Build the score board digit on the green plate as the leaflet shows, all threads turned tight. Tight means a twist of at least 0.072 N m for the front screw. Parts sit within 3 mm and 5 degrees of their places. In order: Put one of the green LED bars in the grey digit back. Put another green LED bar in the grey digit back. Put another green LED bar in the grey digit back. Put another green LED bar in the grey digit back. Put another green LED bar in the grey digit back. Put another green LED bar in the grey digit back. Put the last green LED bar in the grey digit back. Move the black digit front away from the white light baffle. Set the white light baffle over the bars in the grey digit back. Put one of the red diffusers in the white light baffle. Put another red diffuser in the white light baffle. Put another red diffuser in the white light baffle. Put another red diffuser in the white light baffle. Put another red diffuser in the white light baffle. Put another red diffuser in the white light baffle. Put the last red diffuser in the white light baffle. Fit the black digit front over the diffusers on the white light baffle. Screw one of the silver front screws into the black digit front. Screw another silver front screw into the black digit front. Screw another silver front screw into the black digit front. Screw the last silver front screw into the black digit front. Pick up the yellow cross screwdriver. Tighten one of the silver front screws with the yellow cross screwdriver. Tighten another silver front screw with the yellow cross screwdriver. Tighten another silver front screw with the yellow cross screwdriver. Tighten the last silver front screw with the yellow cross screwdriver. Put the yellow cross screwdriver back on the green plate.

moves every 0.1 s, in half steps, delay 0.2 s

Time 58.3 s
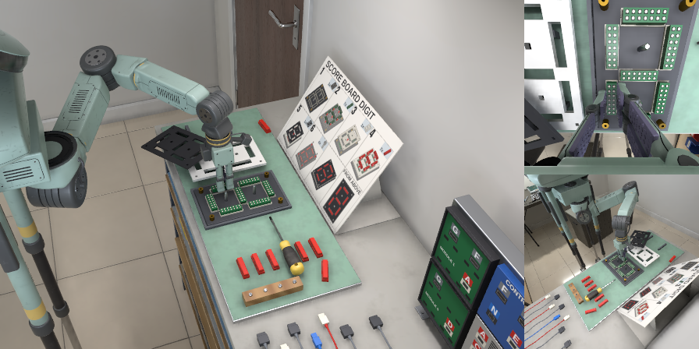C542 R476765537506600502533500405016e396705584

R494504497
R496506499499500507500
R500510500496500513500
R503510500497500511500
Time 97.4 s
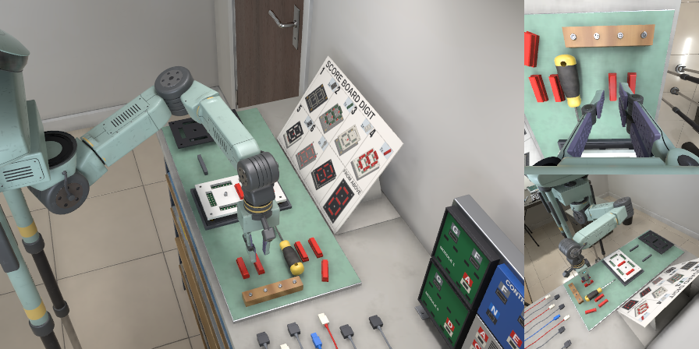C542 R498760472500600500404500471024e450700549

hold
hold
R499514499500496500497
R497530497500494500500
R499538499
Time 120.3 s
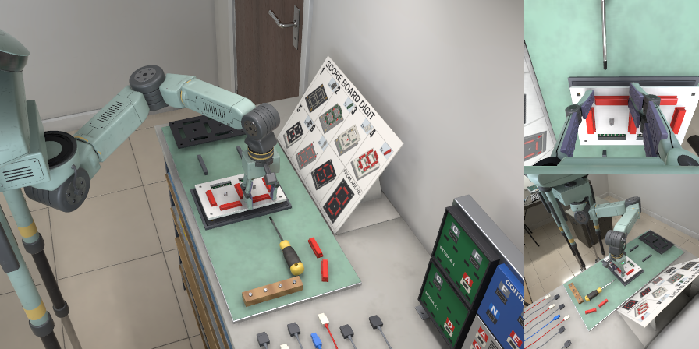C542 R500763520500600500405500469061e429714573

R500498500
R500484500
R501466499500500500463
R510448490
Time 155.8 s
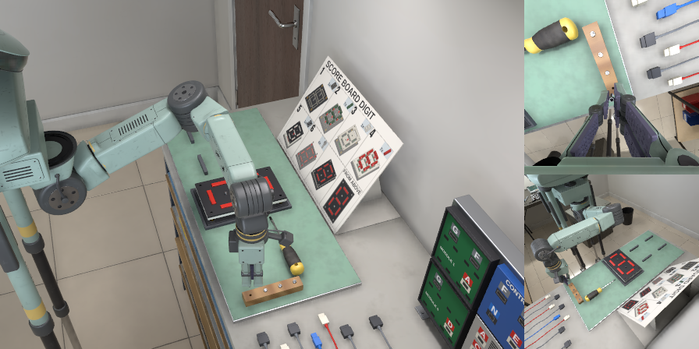C542 R494752450501600500504500400008e459697533

R461500594500418500500e452514589
R459502601500412503500e437498590
R455502603500410503500e427492585
R455500600501412501500e428510581
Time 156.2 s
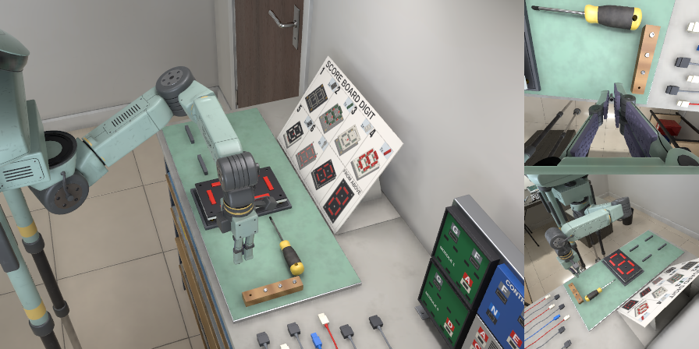C542 R486751468501600500556499417008e448697550

R458502600501412501500e423508575
R459500601500410503500e409492570
R458498600500410503500e397480561
R458500600501412501500e392478552
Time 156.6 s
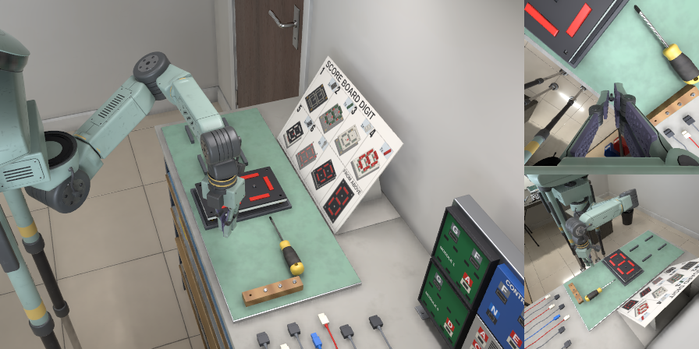C542 R477751489501600500595499467008e431697567

R462504587501422501500e403484541
R468508573501434501500
R481518544500460500500
R493526521500484500500
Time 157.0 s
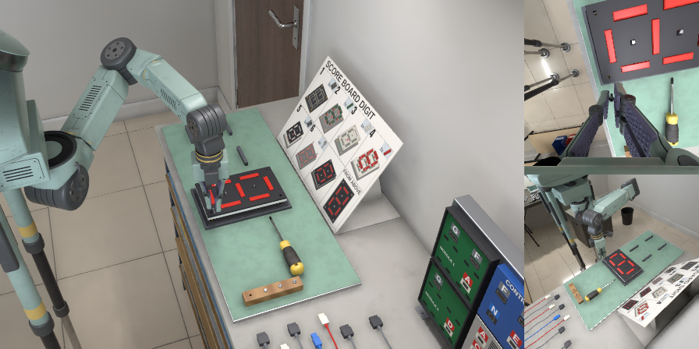C542 R469752507500600500597500524008e410694576

R500522506500496500500
R500514500
hold
R500502500
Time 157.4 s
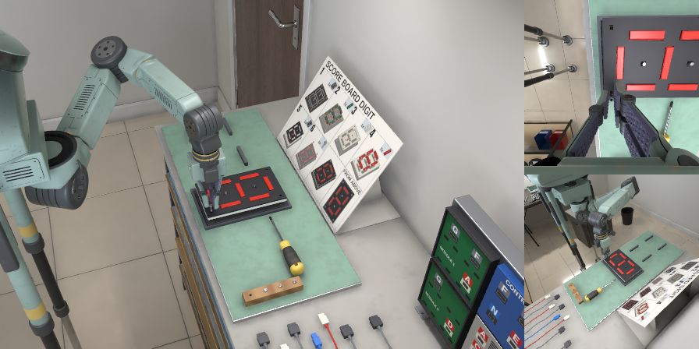C542 R468756510500600500595500531008e407695577

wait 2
R500502500
R499504501
R499504501
R500504500
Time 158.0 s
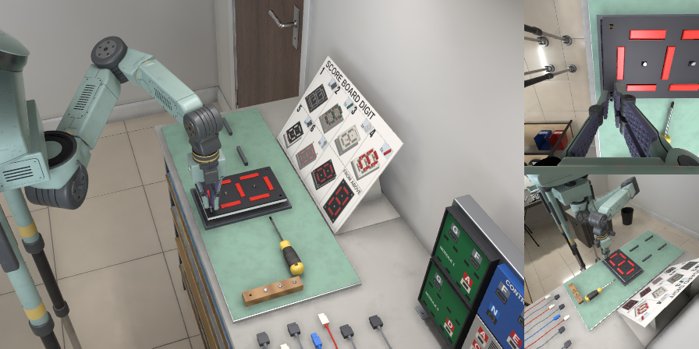C542 R468756510500600500595500531008e407695577

R500504500
R500504500
hold
R500502500
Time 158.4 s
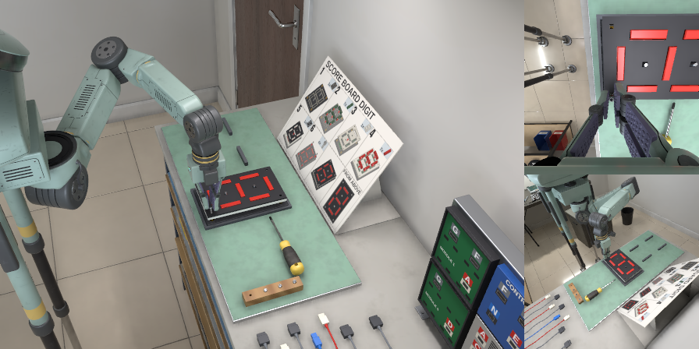C542 R468757510500600500595500531008e407695577

hold
hold
R500506500
R500512500
R500514500
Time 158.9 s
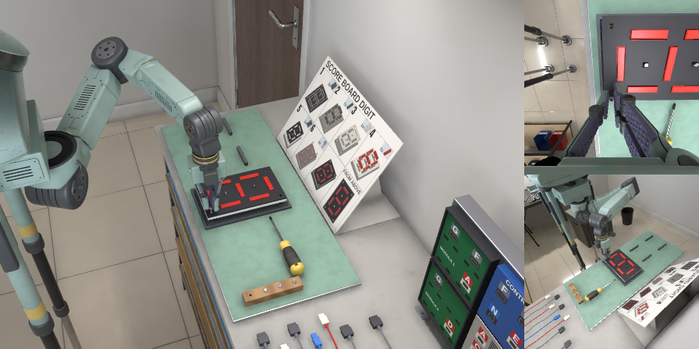C542 R468758510500600500595500531008e407695578

R500512500
R500508500
R500504500500508500500
R503502500500548500500
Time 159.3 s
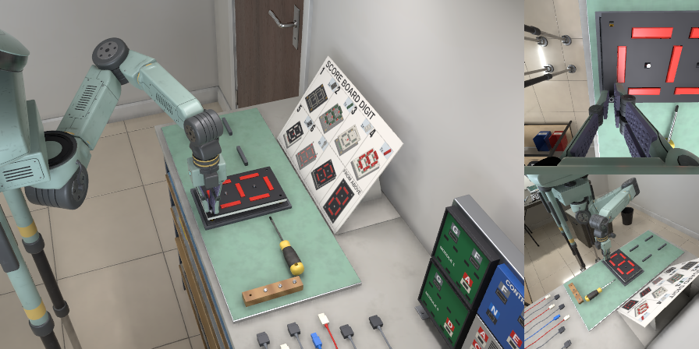C542 R468760510500600500595500531008e408696578

R506502500500592500500e518546510
R507502499500614500500
R506502497500620500500
R506502497500624500500
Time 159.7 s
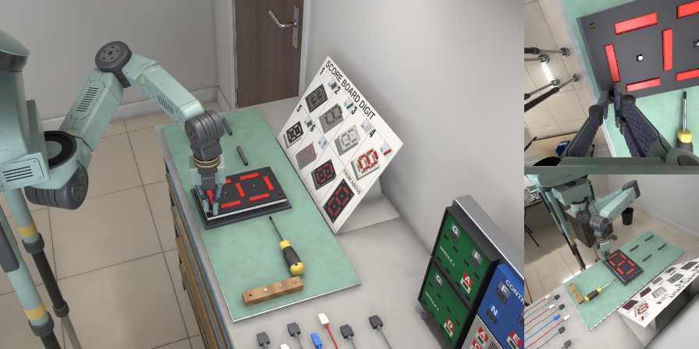C542 R469760510500600500599500488008e411703579

R504502496500624500500e523548503
R503502494500622500500
R503502494500620500500e514520497
R501502493500622500500e509506497
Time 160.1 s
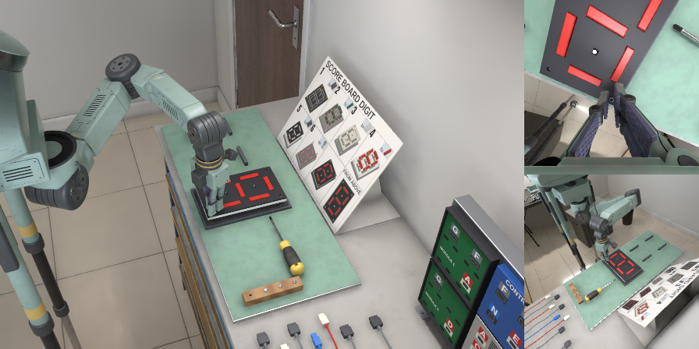C542 R470761510500600500554500416008e415712580

R499502493500622500500e506502497
R499502493500622500500e503494497
R497502494500620500500
R496502496500622500500e501500499
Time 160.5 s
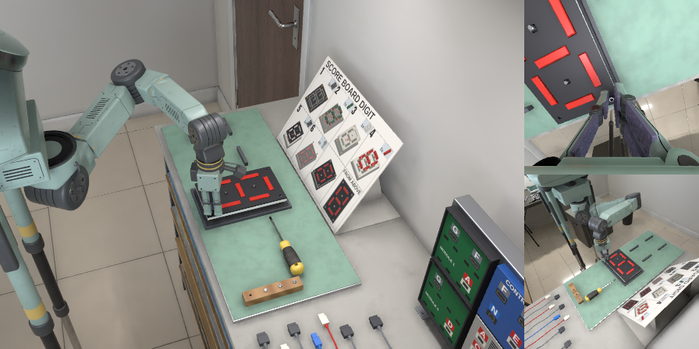C542 R470761508500600500470500405008e416712579

R494502497500620500500e500504500
R494500497500620500500e497496500
R493500499501622501500e499500501
R494500500501622501500
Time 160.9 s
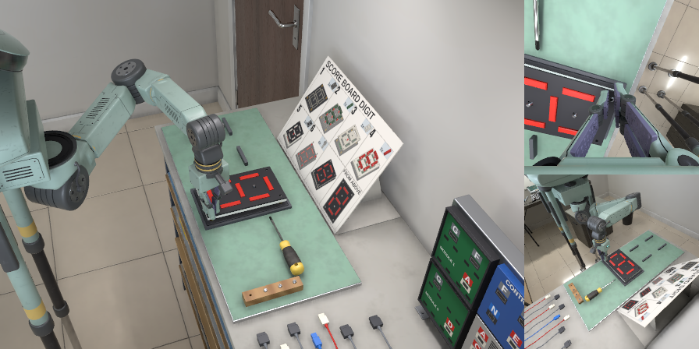C542 R469761507501600500408501461008e416713580

R493500501500620500500e496502501
R494500503499624501500e491496503
R496500504500620500500e491496503
R497500506501620501500e494498503
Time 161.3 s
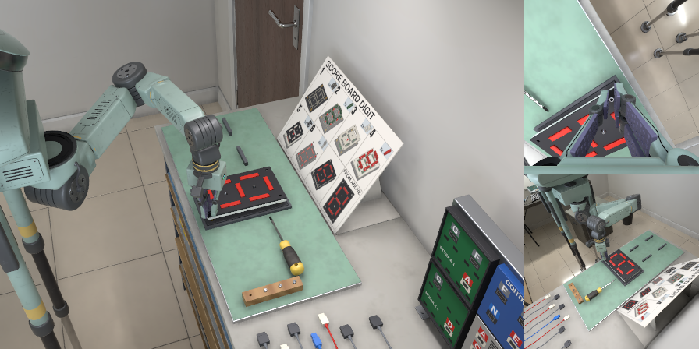C542 R468761507501600500412501547008e415713580

R497500506501620501500e493490501
R499500507500624500500e491498503
R500500506500620500500
R501500507500622500500
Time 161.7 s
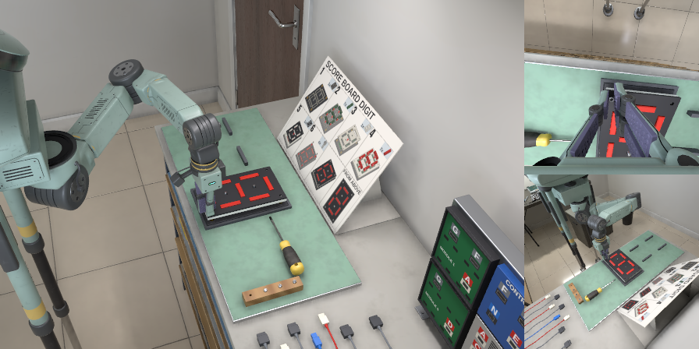C542 R467761508500600500479500598008e414713581

R503500506500614500500
R503500503500574500500
R501500501501528499500
R500500500
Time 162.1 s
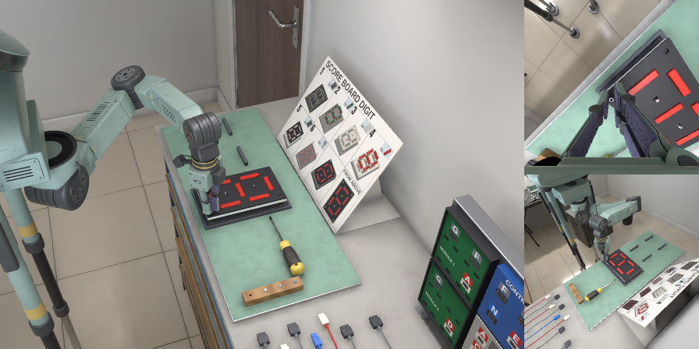C542 R467761510500600500557500582008e416720581

R500500500500500500500
R500500500500500500510
R500500500500500500507
hold
